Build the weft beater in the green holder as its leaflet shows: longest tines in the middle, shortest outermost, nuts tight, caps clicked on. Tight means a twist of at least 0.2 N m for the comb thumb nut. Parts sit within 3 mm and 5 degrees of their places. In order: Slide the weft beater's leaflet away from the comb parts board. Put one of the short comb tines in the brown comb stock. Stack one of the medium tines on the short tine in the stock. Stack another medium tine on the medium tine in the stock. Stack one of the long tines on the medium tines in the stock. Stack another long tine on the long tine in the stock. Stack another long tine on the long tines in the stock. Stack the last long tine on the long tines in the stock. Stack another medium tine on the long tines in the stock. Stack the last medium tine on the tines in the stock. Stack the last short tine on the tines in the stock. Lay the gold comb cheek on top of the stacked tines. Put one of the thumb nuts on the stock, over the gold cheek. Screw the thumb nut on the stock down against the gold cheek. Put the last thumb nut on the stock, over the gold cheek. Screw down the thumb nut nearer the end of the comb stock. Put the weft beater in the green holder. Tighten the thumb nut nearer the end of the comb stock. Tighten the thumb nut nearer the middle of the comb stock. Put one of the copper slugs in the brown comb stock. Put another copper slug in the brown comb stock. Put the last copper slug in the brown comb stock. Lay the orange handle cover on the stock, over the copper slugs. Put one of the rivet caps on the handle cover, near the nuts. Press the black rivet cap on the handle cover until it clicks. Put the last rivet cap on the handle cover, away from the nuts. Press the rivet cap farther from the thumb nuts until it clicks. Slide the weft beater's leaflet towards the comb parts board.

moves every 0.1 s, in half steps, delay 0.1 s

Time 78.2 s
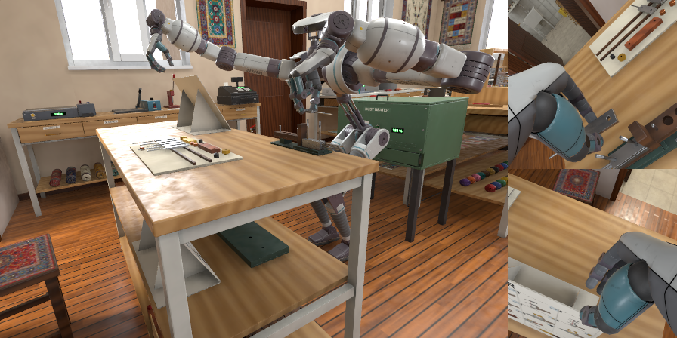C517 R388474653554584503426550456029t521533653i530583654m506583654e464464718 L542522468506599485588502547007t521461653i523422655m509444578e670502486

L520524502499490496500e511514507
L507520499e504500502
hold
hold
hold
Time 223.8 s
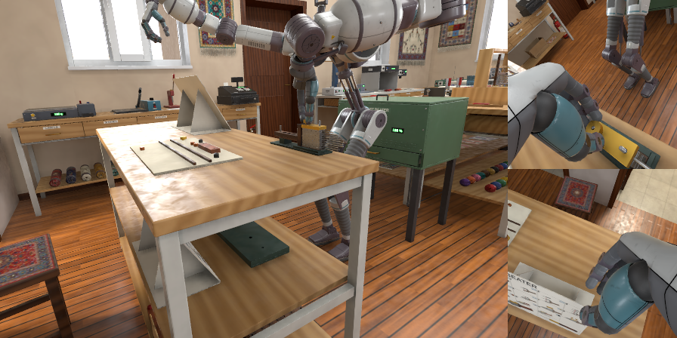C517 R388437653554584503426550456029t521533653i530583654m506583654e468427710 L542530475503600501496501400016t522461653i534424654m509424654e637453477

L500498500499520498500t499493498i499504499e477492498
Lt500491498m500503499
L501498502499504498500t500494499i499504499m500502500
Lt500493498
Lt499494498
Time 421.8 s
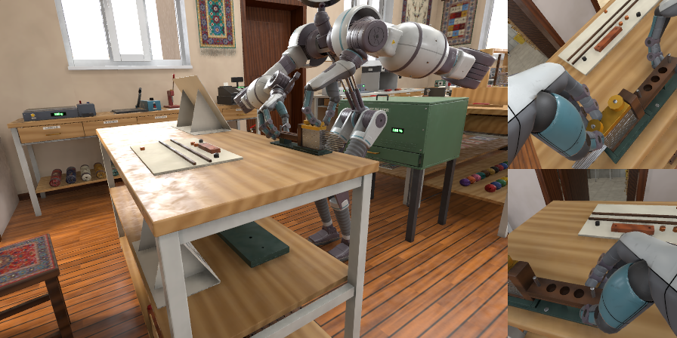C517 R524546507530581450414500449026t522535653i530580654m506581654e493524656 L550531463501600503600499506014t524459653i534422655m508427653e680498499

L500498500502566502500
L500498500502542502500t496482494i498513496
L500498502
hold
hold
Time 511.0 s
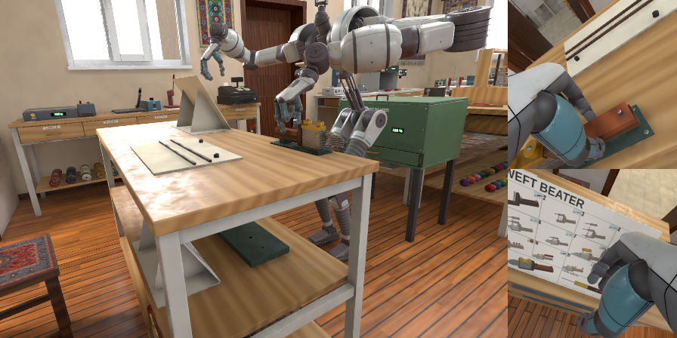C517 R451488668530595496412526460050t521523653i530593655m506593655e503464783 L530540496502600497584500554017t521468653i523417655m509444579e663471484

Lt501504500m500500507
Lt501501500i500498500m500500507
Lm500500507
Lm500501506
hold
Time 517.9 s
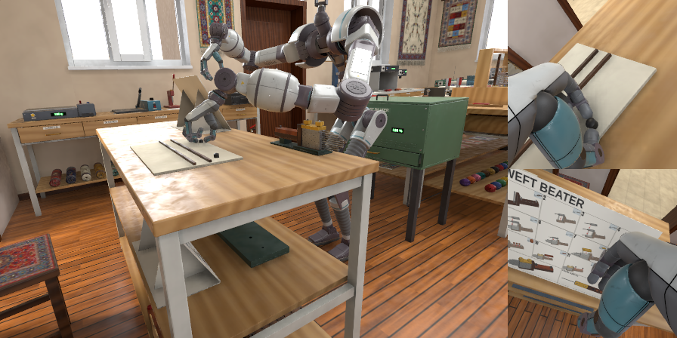C517 R451488668530595496412526460050t521523653i530593655m506593655e503464783 L448555518501600500599499511008t524462633i526422635m509446593e586521505

Lt500497500i500505500
Lt500501500i500501500
Lt500499498i500501499m500500498
Lt501497497i501503498m500501496
Lt501495498
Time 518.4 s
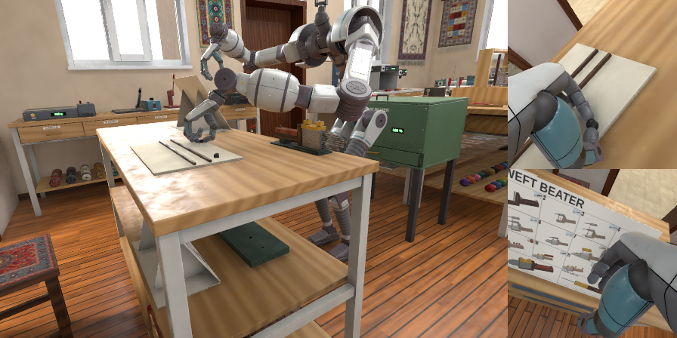C517 R451488668530595496412526460050t521523653i530593655m506593655e503464782 L448555518501600500599499511004t524460633i527427635m509446593e586521505

Lm500500496
Lt500498500i500502500m500500496
Lt500499500i500501500m500500496
Li500502500m500500496
L500496500i500501500
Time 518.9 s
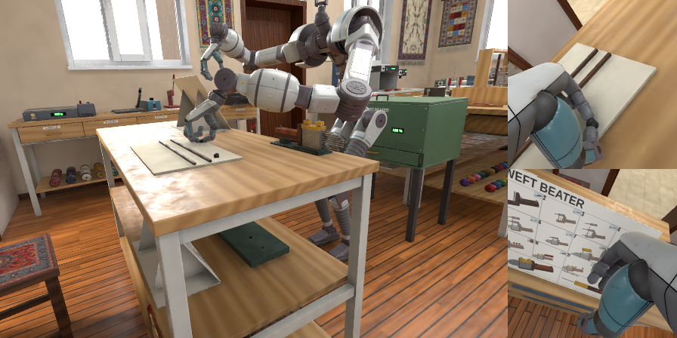C517 R451488668530595496412526460050t521523653i530593655m506593655e503464782 L448555518501600500599499511002t524459632i527427634m509446587e586521505

L500480500i500502500m500499498
L505462496498498501500e503482487
L519446492498496501500
L541444484500494500500t501498500m500500501
L566446476502492499500
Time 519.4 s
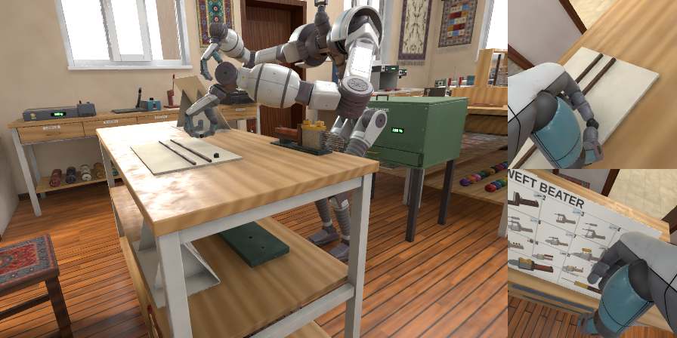C517 R451488668530595496412526460050t521523653i530593655m506593655e503464782 L450548517500600499599500513003t524459633i527427635m509445583e587518503

L583452468502490499500t501497500i501503499
L592450463500488500500t500496499m500500499
L599454462502486499500i500504498m500500498
L602458463502486499500t500495498i500505498m500499497
L603466461500486497500t501495498m500499497
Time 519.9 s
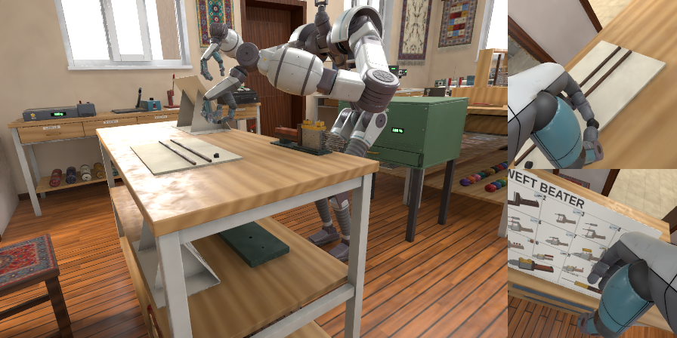C517 R451488668530595496412526460050t521523653i530593655m506593655e503464783 L468536510499600499598501521002t524459633i527427635m509445583e605512494

L605472460500486497500i501505498e603452467
L605478460502486499500m500500498
L606482459502486499500
L607488460502486499500
L609492459500486497500
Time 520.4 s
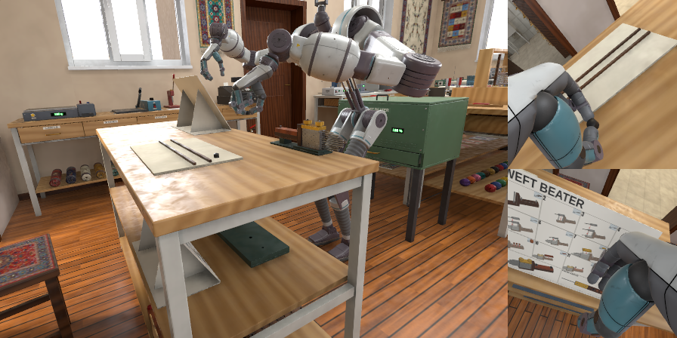C517 R451488668530595495412526460050t521523653i530593655m506593655e503464783 L497528499500600500594501534002t524458633i527428635m509444579e633500486

L605496460500486497500t501496498i501504498
L593496465502486499500
L583496468502488499500t501497499i501503499
L577500470502490499500t501498500i500502499m500500502
Re499500498 L574502473502490499500m500501503e556326508
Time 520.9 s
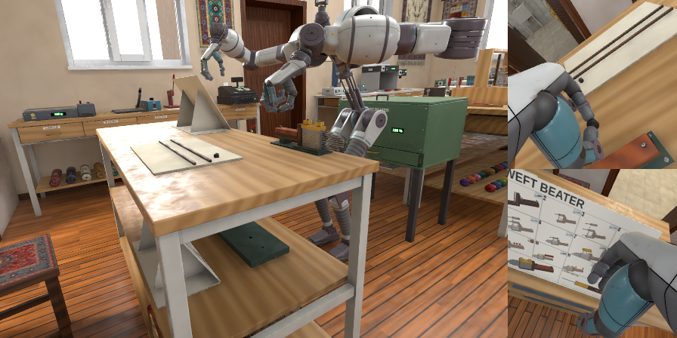C517 R452488668530595495412526460050t521523653i530593655m506593655e503464783 L523527490500600500589500545002t524458633i527427635m509444579e661473483

L565514478502492499500t500498499m500501503e537356513
L546538483502494499500m500500502e522428511
L524558491
L508552494
L502534499
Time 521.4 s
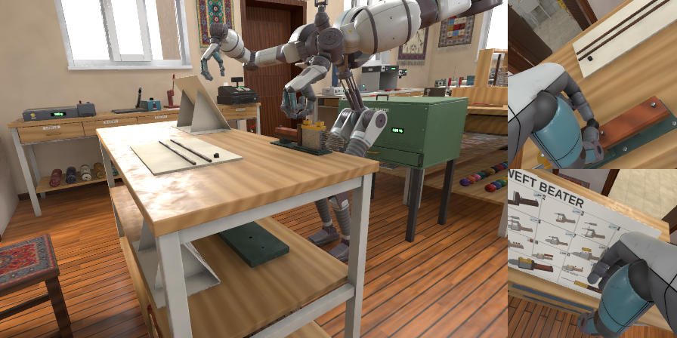C517 R452488669530595495412526460050t521523653i530593655m506593655e503464783 L537533485501600500586499551003t524459633i527427635m509445582e669446485

L500514500
Lm500500501
hold
hold
L499508498498498501500
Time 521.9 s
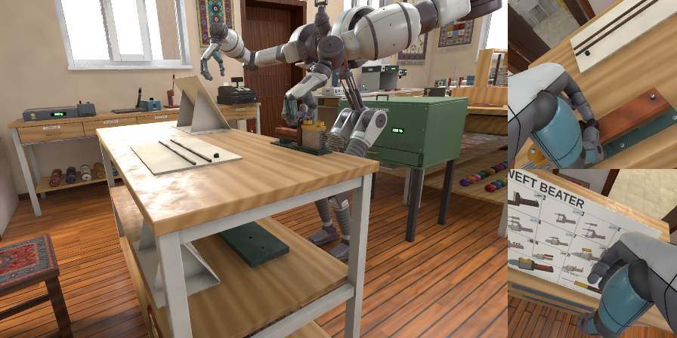C517 R451488668530595496412526460050t521523653i530593655m506593655e503464782 L537538484501600500586499551003t524459633i527427635m509445583e669448485

L496512495
L497510497
L499504498
hold
hold
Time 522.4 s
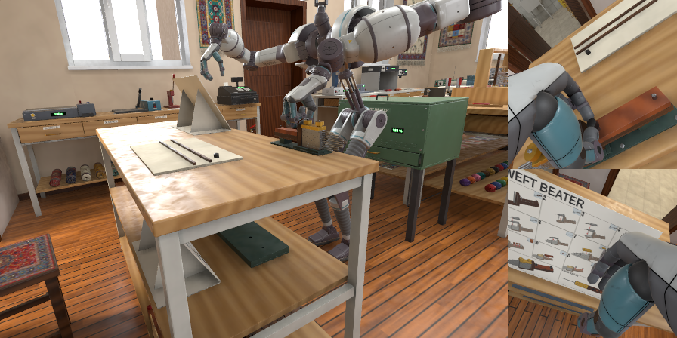C517 R451488668530595496412526460050t521523653i530593655m506593655e503464782 L536539484500600500586500551003t524459633i527427635m509445583e669450485

hold
L500504500
L499508498500502500500
L499510498
L500510500
L500512500
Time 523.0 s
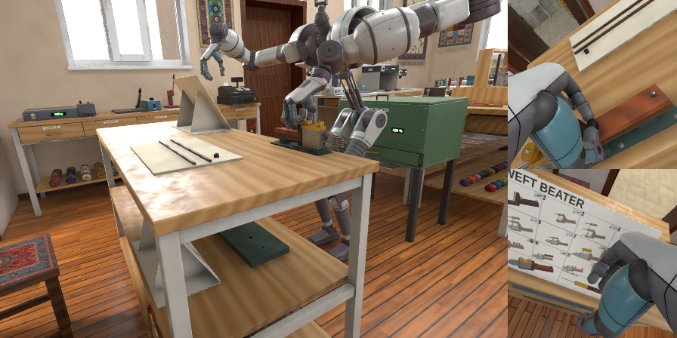C517 R451488668530595496412526460050t521523653i530593655m506593655e503464782 L536541484501600500586500551003t524459633i527427635m509445583e668451485

L500512500
hold
L500500500t501497499i500503499
Lm500500499
hold
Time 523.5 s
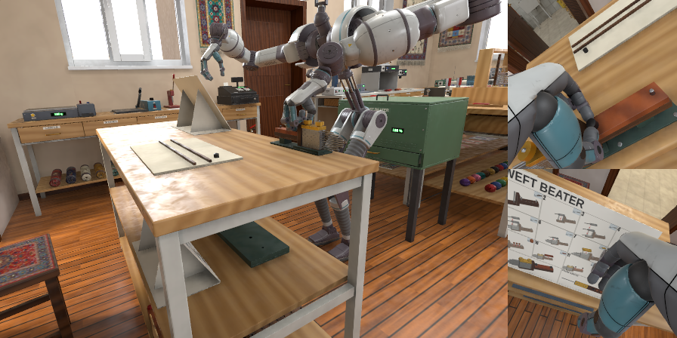C517 R451488668530595496412526460050t521523653i530593655m506593655e503464783 L536542484500600500586500551002t524459633i527428635m509445583e668451485

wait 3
Lt500498499i500502499m500500499
Lt500499500i500501500m500500499
Lt500501500i500499500m500500501
Lm500500501
Lt500501500i500499500
Lt500501500i500499500
Lt500503500i499497500
Lt500504500i499496500
